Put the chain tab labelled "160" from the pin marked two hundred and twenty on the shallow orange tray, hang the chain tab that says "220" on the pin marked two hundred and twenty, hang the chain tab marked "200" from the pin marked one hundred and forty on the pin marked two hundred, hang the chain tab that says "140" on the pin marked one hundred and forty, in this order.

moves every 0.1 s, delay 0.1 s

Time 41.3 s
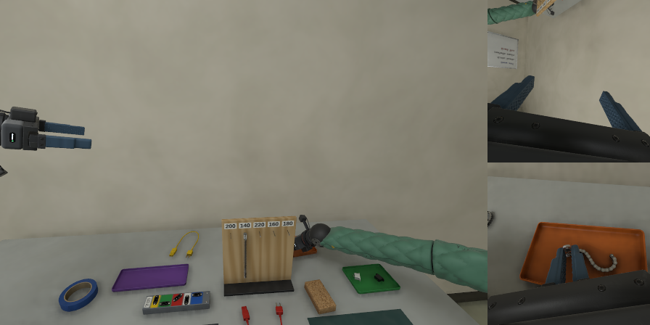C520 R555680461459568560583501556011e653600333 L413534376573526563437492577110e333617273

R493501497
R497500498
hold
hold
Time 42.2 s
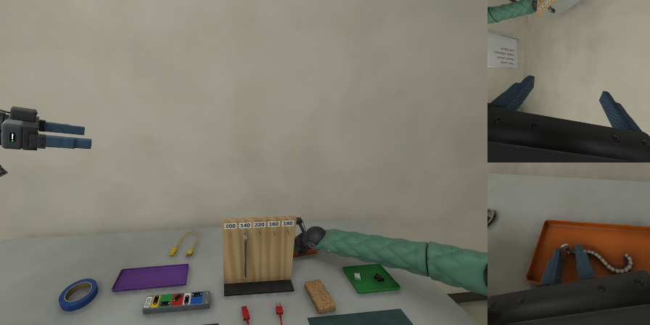C520 R551681460459568561583500556022e651601334 L413534376573526563437492577110e333617273

hold
hold
hold
R499499499
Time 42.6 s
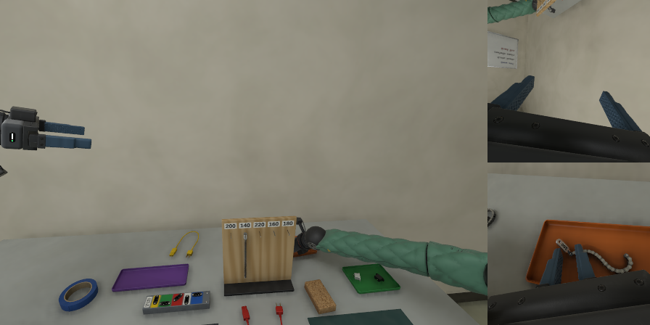C520 R551681460459568561583500556022e651601334 L413534376573526563437492577110e333617273

hold
R499498498
hold
hold
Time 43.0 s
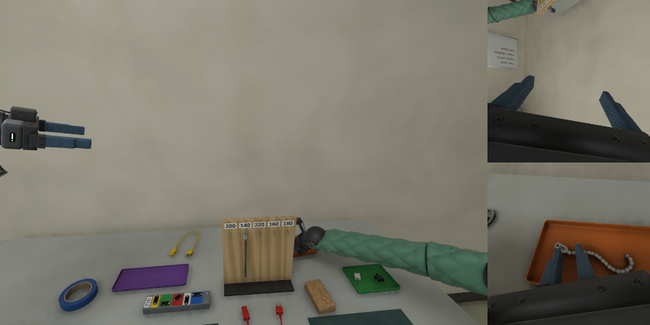C520 R551681460459568561583500556022e651601334 L413534376573526563437492577110e333617273

R500499499
R500498499 L501500499500500500460
R500491499 L503504502500501500460
R500483499 L507511506499502501460
R503473499500502500500 L512520513498504502460
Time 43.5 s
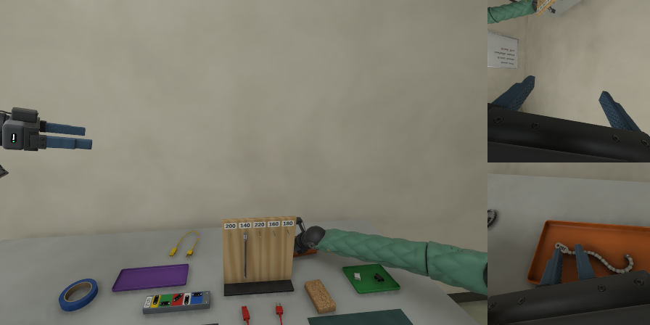C520 R551680460459568561583500556022e651600334 L413535376574526562437492577098e333618273

R508467500500505500500 L517529518498506502460
R521470504501511500500e505494497 L520536522498507502460
R532480507502517500500e505501495 L522539525497507503500
R544488510502523501500e504509493 L524542526497508504500
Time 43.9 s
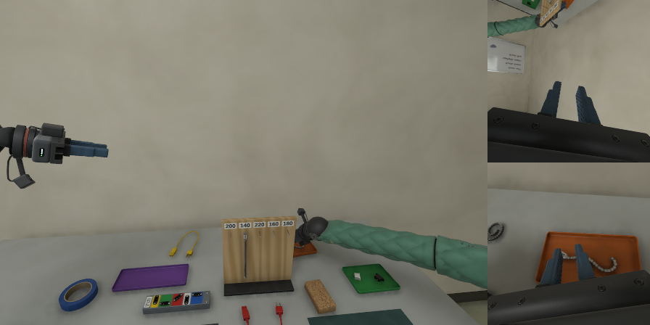C520 R554670460462568563586500551022e655597332 L418544382577529557442493581027e338623277

R551496511502528501500e501515494 L524542527497508504500
R555499512502530500500e498516496 L523543527497508504500
R554500512503530500500e494515501 L523542526497508503500
R555498513503530500500 L522542526497508504500
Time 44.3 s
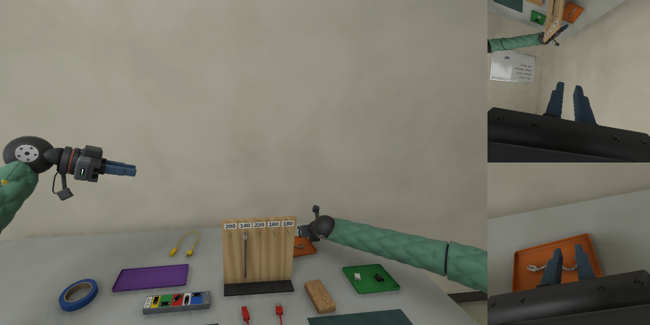C520 R575667465489566574599500514022e658601327 L429564396582536545454494589018e345629285

R554498512503530499500 L522541525497507504500
R553498512502530499500 L521540525498507504500
R552500512502530499500e480510515 L521541525498507504500
R551498512502529498500e478507518 L521540526498507504500
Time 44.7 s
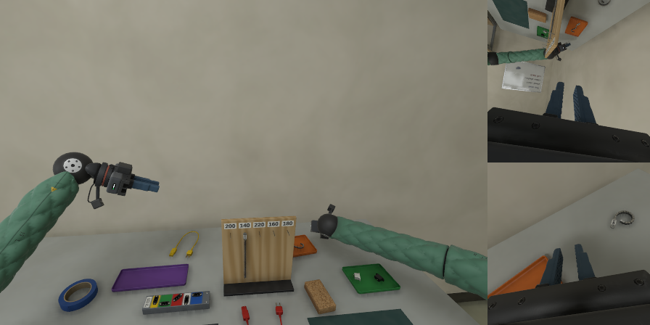C520 R598667471522563574596501471022e656605327 L439583407584542534465496594018e354633293

R549498511502528498500e475507520 L523542527498508504500
R538498508501522498500 L522542526498508504500
R527498505501516498500 L521541525498507504500
R517498502501511499500 L521540525499507504500e533503526
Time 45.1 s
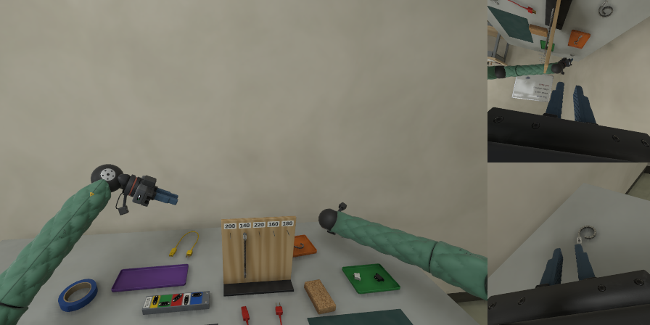C520 R618667476549561562578500438022e650606332 L448601419585548522476497597018e364635301

R511497501501507499500 L522540526499507505500e535501528
L522541526499507505500e536498529
L522542526499507505500
L522542526499508505500
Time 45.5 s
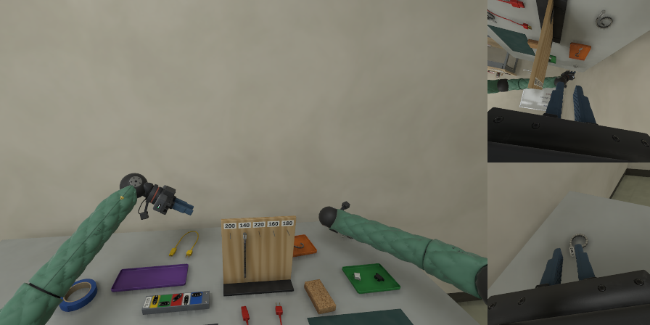C520 R623667477556560557571500430022e648607333 L457618430584554512487498599018e376635310

L521540526499507505500
L521541525500507504500
L521541525500507504500
L520544523500506505500
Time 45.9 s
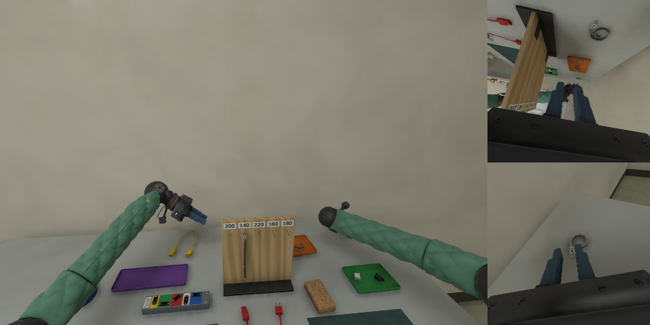C520 R623667477556560557571500430022e648607333 L467637441581559501499500600018e389632320

L519544520500505505500
L517548515500504503500
L514549511501503502500
L509547506501502502500
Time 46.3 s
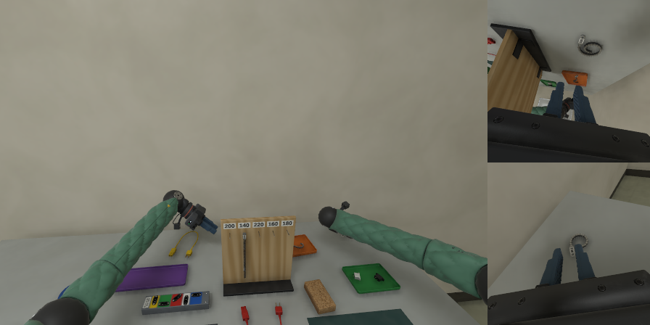C520 R623667477556560557571500430022e647607333 L475656450578563494507501600018e404629329

L506538502
L503528499
L502519498
L501509498
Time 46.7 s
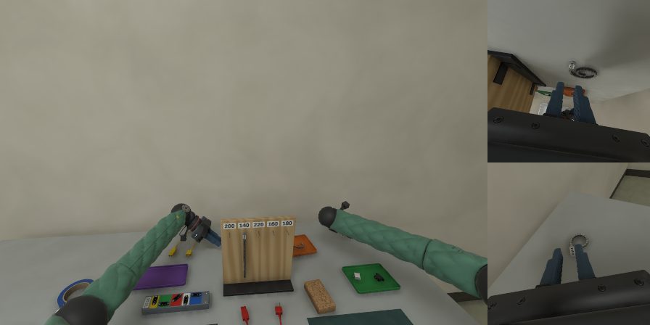C520 R622667477556560557571500430022e647607333 L478674452576564492510500600018e412630330

L501504498
hold
hold
hold
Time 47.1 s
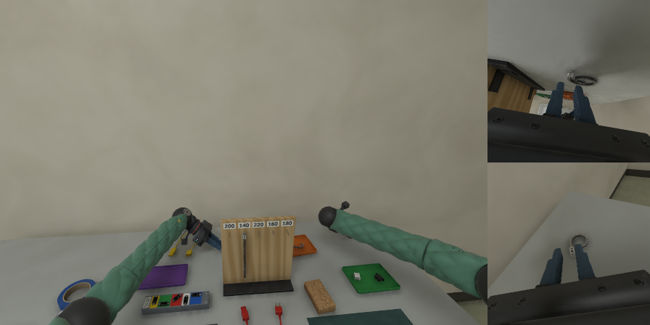C520 R622667477556560557571500430022e647607333 L479677452576564493509500600018e413631330

hold
L499498498
R499497499
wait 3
L500501498
L502505498
L504509498
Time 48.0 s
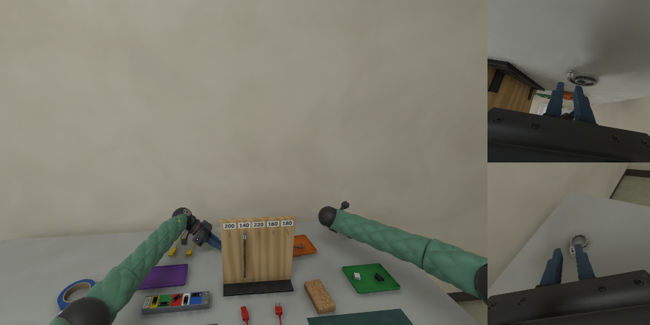C520 R622667477556560557571500430022e647607333 L479677452576564493509500600018e413631330

L506511498
L507509498
L507507497
L505503497500500500500
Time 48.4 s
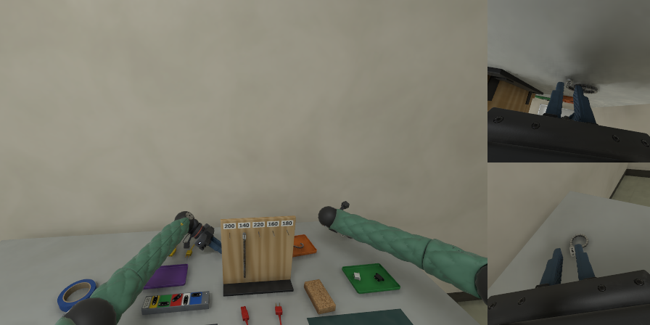C520 R622667477556560557571500430022e647607333 L482682452576564493509500600018e416632331

L502501498
hold
L500498498
hold
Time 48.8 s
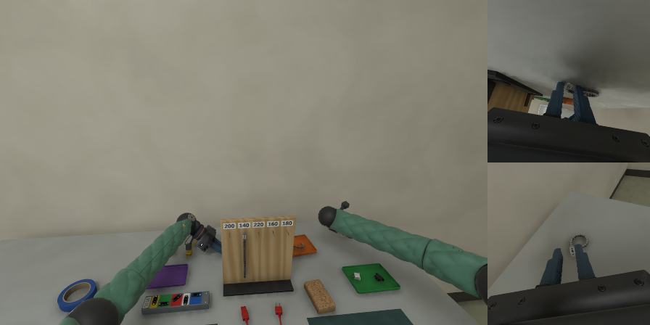C520 R622667477556560557571500430022e647607333 L483684452576564493509500600018e418632331

hold
L499498498500500500483
hold
hold
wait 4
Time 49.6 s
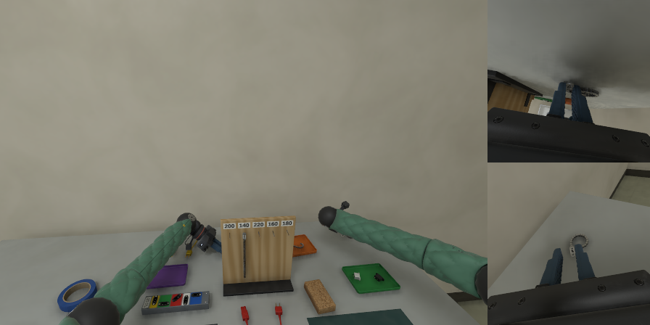C520 R622667477556560557571500430022e647607333 L483684452576564492509501600011e418632331

hold
L500491498
L500482498e513490507
L499468498503500500500
R499497498 L498459496507501500500
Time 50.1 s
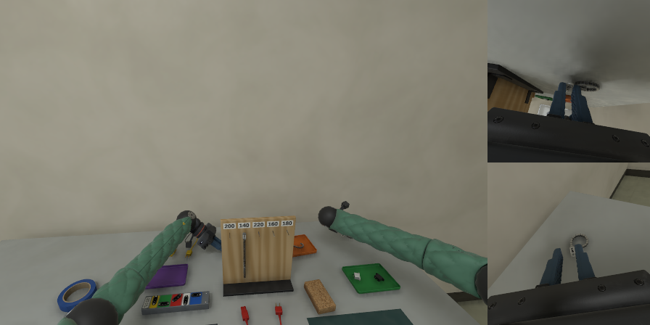C520 R622667477556560557571500430022e647607333 L483680452576564493509500600011e417632331

L497450495513502500500
L498444494517502500500
L497442494519502500500
R499498499 L497443494520503501500e485497497
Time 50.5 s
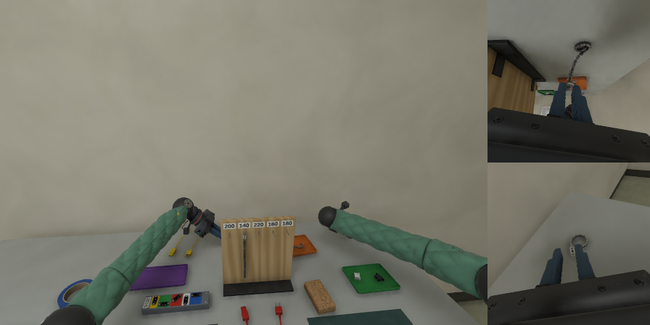C520 R622667477556560557571500430022e648607333 L483659450575566504512481597011e405633327

L498443494520503503500
L498444493519503504500
L497443491520503505500
L494445487521503507500
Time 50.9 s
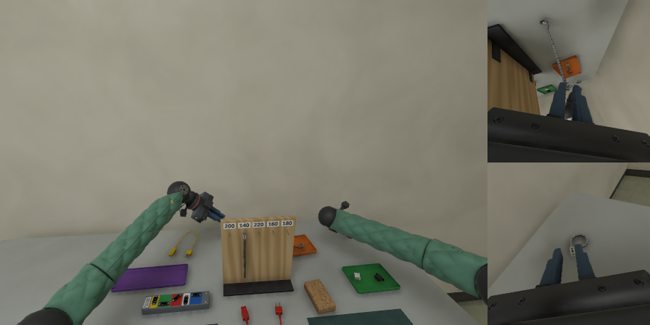C520 R622667477556560557571500430022e647607333 L482636448572566520517455587011e395632324

L492450477522504509500e478492494
L489458468521504511500e474495488
L485469459520504512500e468499482
L483480454518504512500e466501477
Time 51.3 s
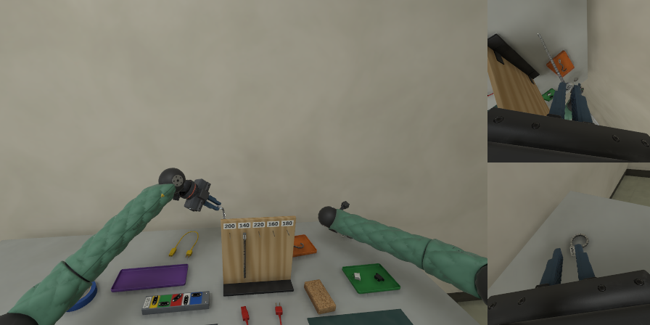C520 R622667477556560557571500430022e647607333 L479617438564567538530433569011e382628319

L482490449517504513500
L482495447515504513500
L482499447513504513500
L483500447513504514500
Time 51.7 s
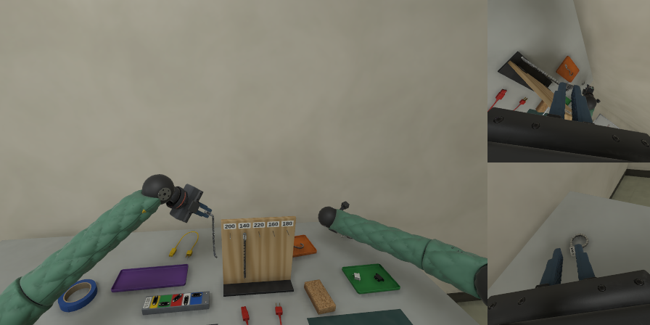C520 R623667477556560557571500430022e648607334 L472614418553568551546426550011e366628307

L488500446513504517500
L495501446513505520500e480495483
L508503451512505522500
L521505456512505524500
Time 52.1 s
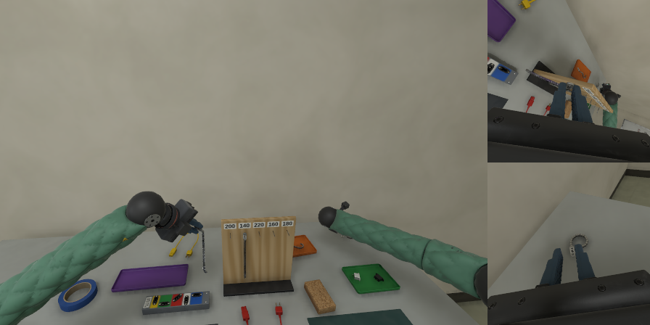C520 R623667478556560557571500430022e648607334 L468614396539569561567433532011e353626296

L535505467510505524500
L544505477508505523500
L549505486505504521500
L550505491504504519500e551492546
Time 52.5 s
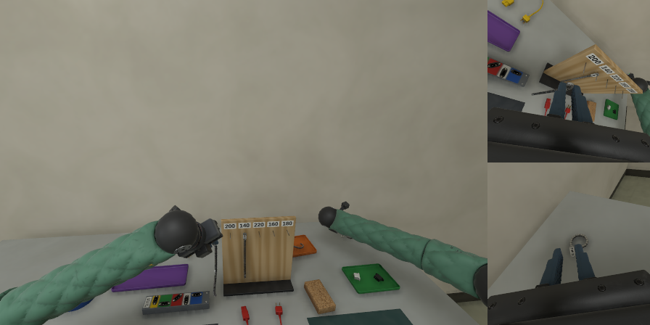C520 R623667478556560557571500430022e647607334 L484617384520569569588456518011e359622306

R499497498500500500500 L552505493503504518500e556491545
L550505494502503518500e555485543
L549506496501503517500e551462545
L545508502500504516500e544443543
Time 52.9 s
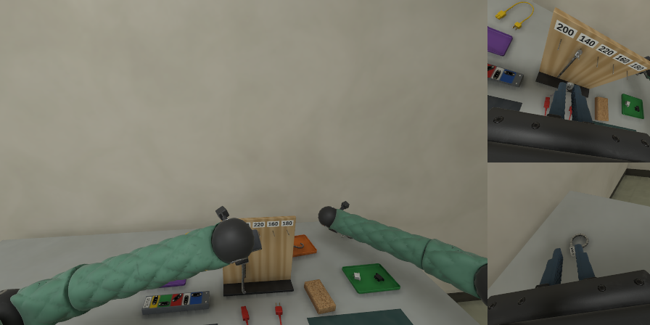C520 R622667477556560557571500430022e647607334 L505619382505570571597481513011e380617324

L535512513499503513500e533439535
L521516523498502508500e524460521
L507516530499501503500
L500512531
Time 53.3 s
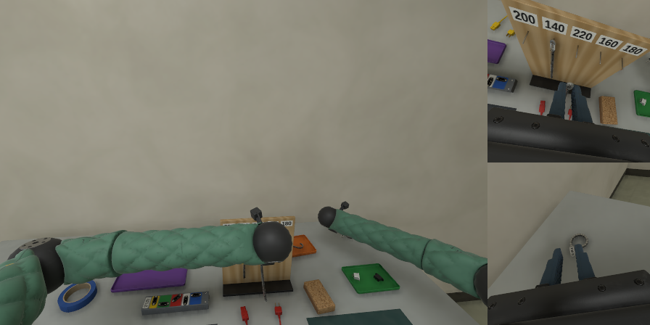C520 R622667477556560557571500430022e646607334 L518626389495571570600498509011e394595339

L496506524
L497501516
L498498510
L500498505
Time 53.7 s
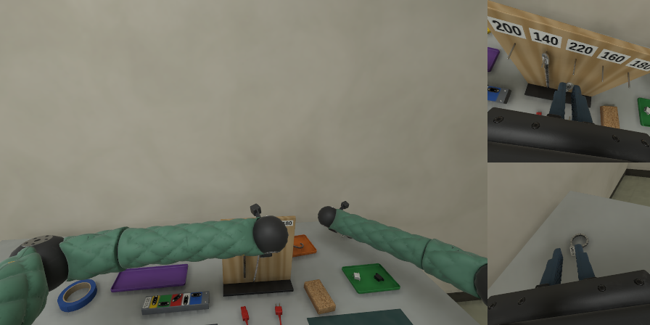C520 R622667477556560557571500430022e647607334 L518629399496571570600497509011e396594339

L500498502
hold
hold
hold
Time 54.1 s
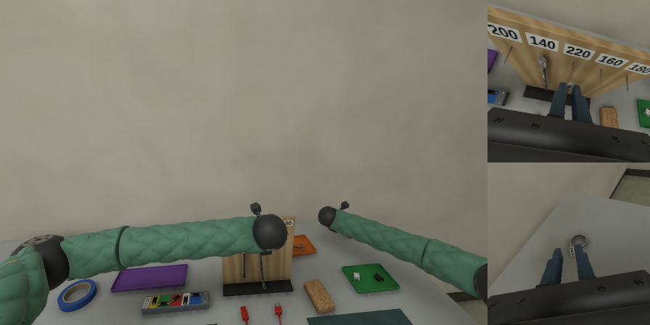C520 R622667477556560557571500430022e647607334 L518629400496571570600497509011e396594339

hold
L499498498500500501500
L498497497
hold
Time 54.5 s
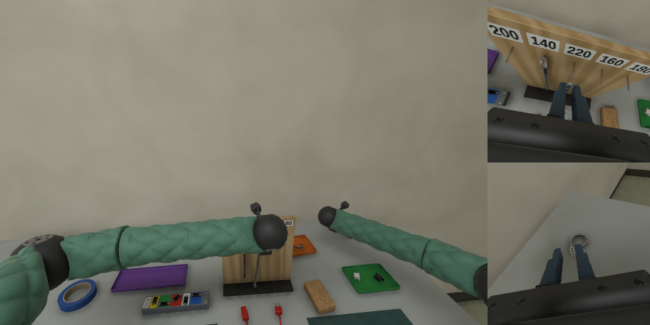C520 R622667477556560557571500430022e647607334 L518629400495571570600498509011e396594339

hold
hold
hold
hold
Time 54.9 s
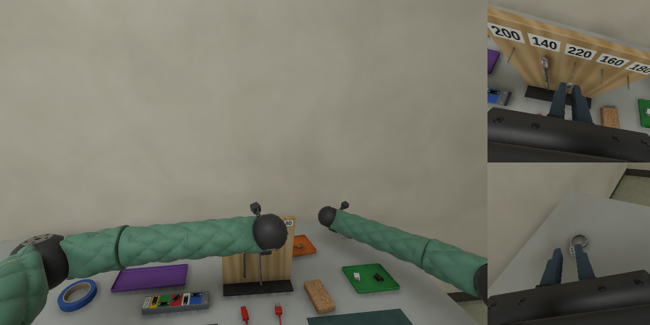C520 R622667477556560557571500430022e647607334 L517628400495571570600498509011e395594339

hold
hold
hold
hold
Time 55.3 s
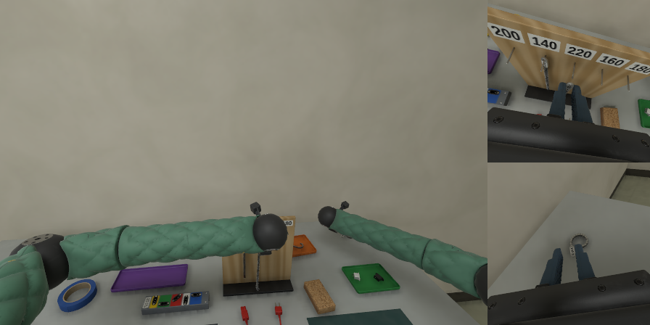C520 R622667477556560557571500430022e647607334 L517628400495571570600498509011e395594339

hold
hold
hold
hold
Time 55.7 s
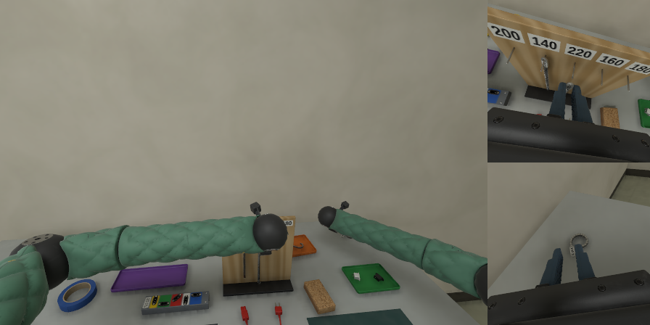C520 R622667477556560557571500430022e647607334 L517628400495571570600498509011e395594339

hold
hold
hold
hold
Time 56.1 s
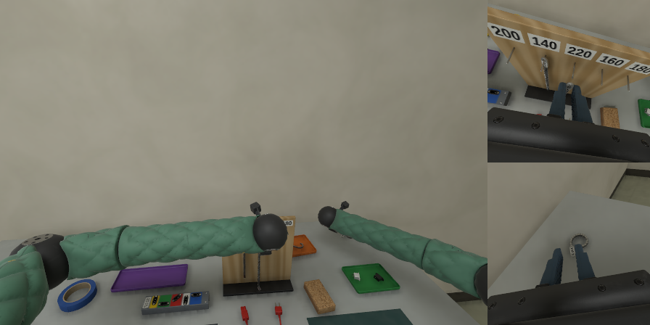C520 R622667477556560557571500430022e647607334 L517628400495571570600498509011e395594339

L500498501
L500499503
L500499505
L499498505
